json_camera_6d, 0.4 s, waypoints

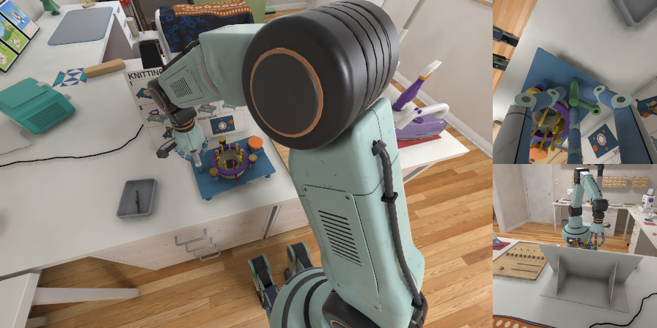R -166 -20 626, 0 57 82, -40 -76 52, 33, tips 0 -25 146, 21 12 146, -21 12 147. Camera 642, 0 -55 -83
{"arm": {"position": [-0.166, -0.020, 0.626], "rotation": [-0.917, 0.328, -0.225, -0.398, -0.757, 0.519], "gripper": 0.033, "thumb": [0.000, -0.025, 0.146], "index": [0.021, 0.012, 0.146], "middle": [-0.021, 0.012, 0.147]}}

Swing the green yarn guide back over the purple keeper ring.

{"arm": {"position": [-0.166, -0.016, 0.632], "rotation": [-0.918, 0.328, -0.225, -0.397, -0.758, 0.517], "gripper": 0.031, "thumb": [0.000, -0.023, 0.146], "index": [0.019, 0.011, 0.146], "middle": [-0.020, 0.011, 0.147]}}
